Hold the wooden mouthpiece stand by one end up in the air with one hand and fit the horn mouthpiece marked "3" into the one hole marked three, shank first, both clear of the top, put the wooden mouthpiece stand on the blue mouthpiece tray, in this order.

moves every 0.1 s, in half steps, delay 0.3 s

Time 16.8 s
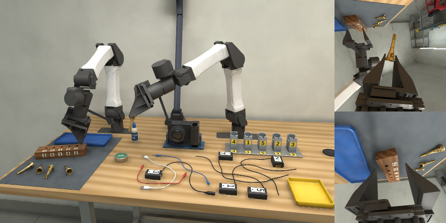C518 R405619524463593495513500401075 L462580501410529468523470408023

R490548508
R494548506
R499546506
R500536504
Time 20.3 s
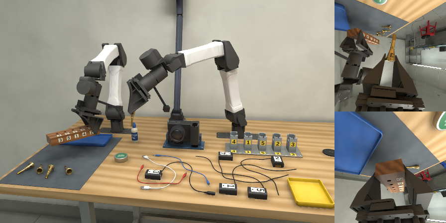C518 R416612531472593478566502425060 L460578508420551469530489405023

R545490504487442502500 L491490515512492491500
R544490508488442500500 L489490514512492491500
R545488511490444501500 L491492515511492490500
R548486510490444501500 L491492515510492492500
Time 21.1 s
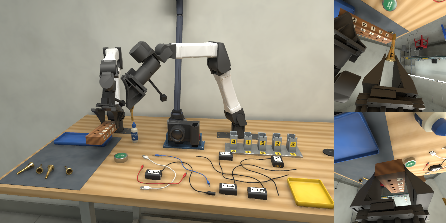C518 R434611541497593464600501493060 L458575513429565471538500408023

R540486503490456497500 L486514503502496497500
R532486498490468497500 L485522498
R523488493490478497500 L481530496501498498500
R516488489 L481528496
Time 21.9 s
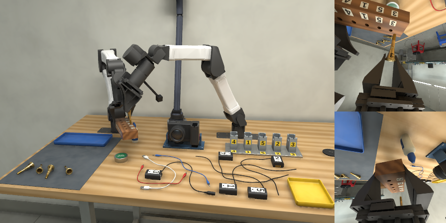C518 R444610546513593466594499534060 L455579513433568471541501409023

hold
hold
hold
hold
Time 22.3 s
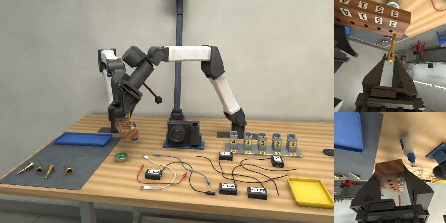C518 R444610546513593466594499535060 L454581513433569471541501409023

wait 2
L491502504501500505500
L486496508503502511500
L483498513503502514500
L483492513503500514500
L486482508501500514500
hold
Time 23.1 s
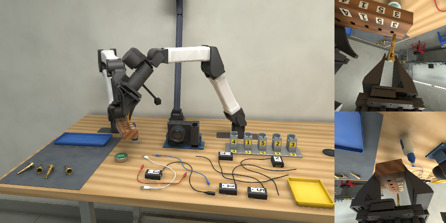C518 R444610546513593466594499535060 L453582513432568472541503409023

R508488484489498495500
hold
hold
R508488484
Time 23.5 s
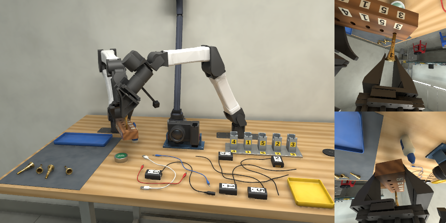C518 R444610547513593466594499535060 L451584514430565472541506409023

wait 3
L498486508
L499492506498500508500
L499498506497500510500
L499500506495500511500
L499500506494500513500
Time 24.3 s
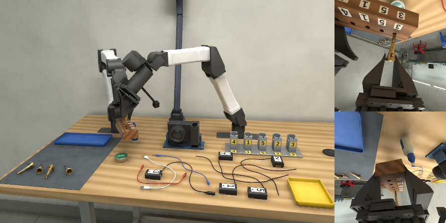C518 R444610546513593466594499535060 L451584514429565472541506409023

L497498505494498513500
L497494505
L499492506497500510500
L499488506
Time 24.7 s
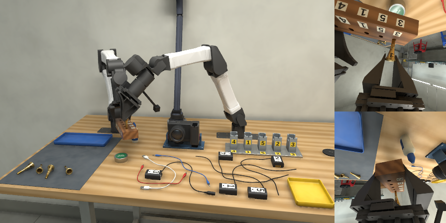C518 R444610547513593466594499535060 L452588514428563471541505409023

hold
hold
L497482505499500506523
hold
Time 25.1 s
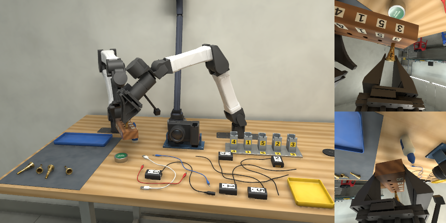C518 R443610547513593466594499535060 L452590514426560470541505409023

hold
L499482506
hold
L506486509499500502500
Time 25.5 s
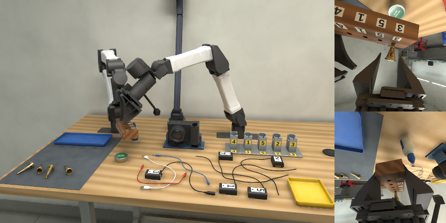C518 R443610547513593466594499535060 L452590514426560470542505409046

L514488511500500500500
L524480514
L533470515
L546460514500500500500
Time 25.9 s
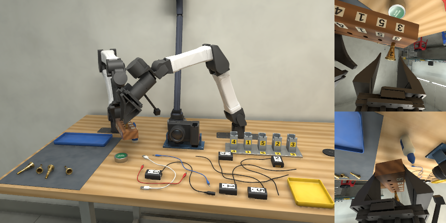C518 R443610547513593466594499535060 L452589514426560470541505409046

L559456510
R503488483489504495500 L572460504501502498500
R498488485488512497500 L585466491
R492488486489524498500 L596470481
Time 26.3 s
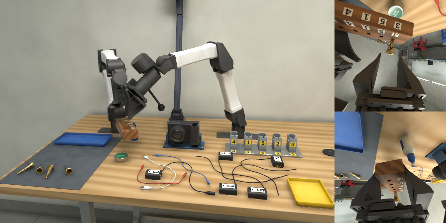C518 R443610547513593466594499535060 L458584516426560470542505409046

R485488486489534498500 L601474477
R481488486489542498500 L594478480
R477488484487548499500 L582482484
R474488484488552500500 L562488491
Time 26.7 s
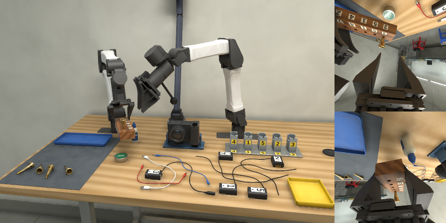C518 R442610547510593465597500526060 L472578514426560470541505409046

R473488483488554500500 L545494495
R473486483488556500500 L529498499
R472484481486554501500
R472482481487554502500
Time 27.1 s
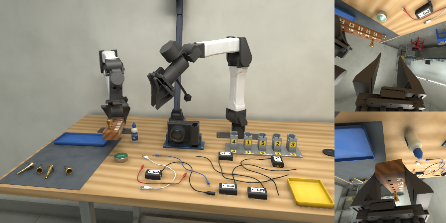C518 R438610548498593464600501496060 L485575510426560470541505409046

R471482478489554503500
R470482480489554503500
R469482479488556504500
R467482480487554506500
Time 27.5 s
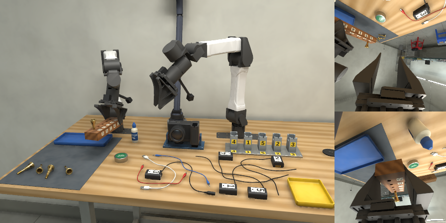C518 R433611550486594468593502464060 L486575510426560470541505409046

R466482482489554507500
R465484484490554505500
R465486484490554505500
R463490484489554507500
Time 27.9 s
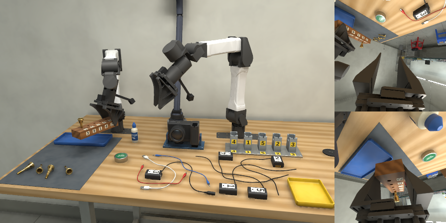C518 R429611550475594475576503435060 L486575510426560470541505409046

R461492488490554508500
R461500495495554509500
R461508502499554509500
R461512502499554509500
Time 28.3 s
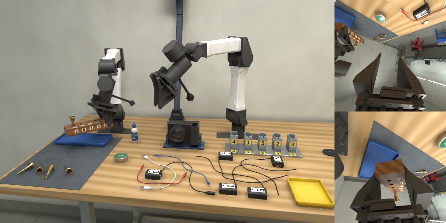C518 R424611551468594485550504413060 L486575510426560470541505409046

R462514505499552509500
R462514505501550510500
R464514506501548510500
R467520504499540509500
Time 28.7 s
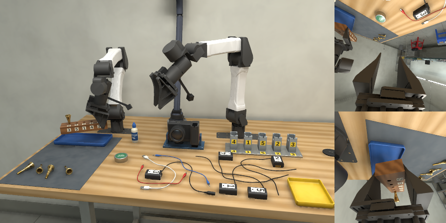C518 R420613552465594498518505402060 L486575510426560470541505409046

R471526501498530511500
R476530497498518511500
R479530496
R481524496
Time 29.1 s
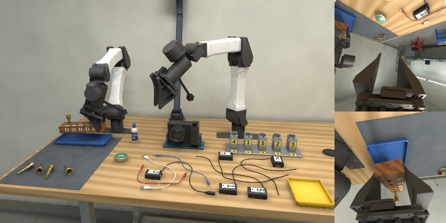C518 R416617554466593509490506401060 L486575510426560470541505409046

R481516496
R483506497499502509500
hold
hold
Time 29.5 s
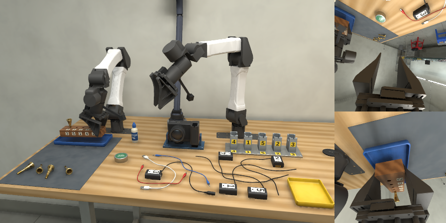C518 R416623553466593511485506401060 L486575510426560470541505409046

R487506502499500506500
R492512505500500504500
R491520506
R488522504
R486524503500500507500
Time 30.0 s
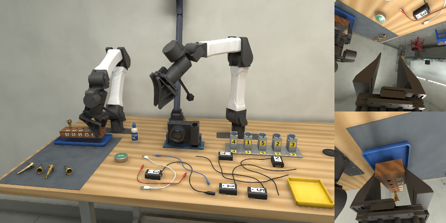C518 R416624553466593511485506401060 L486575510426560470541505409046

R487522502
R488518500
R490518501
R492516505
